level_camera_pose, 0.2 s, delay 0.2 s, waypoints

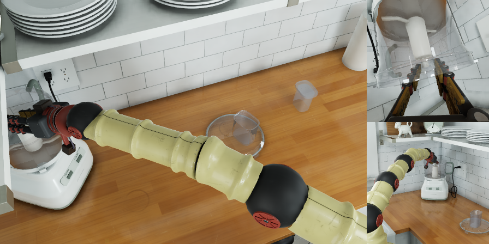R -445 689 580, -82 42 39, -51 -21 -84, 34. Camera 992, -1 78 63, 100 2 0
R389672395418542539449479416034

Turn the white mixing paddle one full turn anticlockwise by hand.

R388672395418543538450479416034
